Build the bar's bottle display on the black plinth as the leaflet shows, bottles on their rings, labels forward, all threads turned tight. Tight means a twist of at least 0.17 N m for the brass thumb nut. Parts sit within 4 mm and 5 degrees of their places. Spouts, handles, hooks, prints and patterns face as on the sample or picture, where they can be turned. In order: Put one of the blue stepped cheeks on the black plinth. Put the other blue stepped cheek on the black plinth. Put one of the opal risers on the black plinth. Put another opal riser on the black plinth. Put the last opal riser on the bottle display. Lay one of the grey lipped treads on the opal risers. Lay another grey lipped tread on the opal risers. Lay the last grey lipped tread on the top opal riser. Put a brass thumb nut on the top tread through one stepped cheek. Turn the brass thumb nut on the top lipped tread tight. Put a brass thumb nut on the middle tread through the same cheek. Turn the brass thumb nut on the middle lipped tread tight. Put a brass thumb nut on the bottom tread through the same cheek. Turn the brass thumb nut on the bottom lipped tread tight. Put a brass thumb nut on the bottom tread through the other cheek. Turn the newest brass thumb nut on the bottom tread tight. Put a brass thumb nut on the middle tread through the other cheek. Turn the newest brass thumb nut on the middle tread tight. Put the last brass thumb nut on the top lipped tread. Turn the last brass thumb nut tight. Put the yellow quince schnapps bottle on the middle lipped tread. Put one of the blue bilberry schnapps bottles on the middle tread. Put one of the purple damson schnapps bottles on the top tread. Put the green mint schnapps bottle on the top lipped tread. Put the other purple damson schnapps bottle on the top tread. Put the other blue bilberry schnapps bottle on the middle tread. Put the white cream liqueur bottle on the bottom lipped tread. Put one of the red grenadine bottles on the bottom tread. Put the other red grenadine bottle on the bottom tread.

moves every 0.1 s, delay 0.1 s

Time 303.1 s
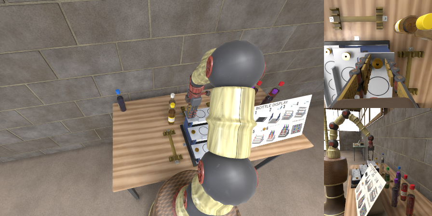C551 R547688391501600500469501595033e541547314

hold
hold
hold
hold
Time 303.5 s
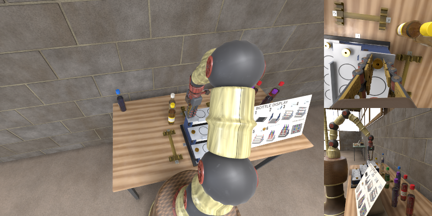C551 R547688392500600500464500593023e541547314

hold
hold
hold
R500499499500504500500
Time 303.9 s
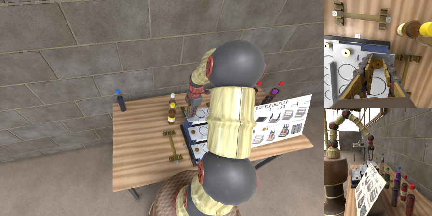C551 R547688392500600500464500593022e541547314

R500499499500525500500
R500499499500548500500
R500499499500559500500
R500499499500561500500
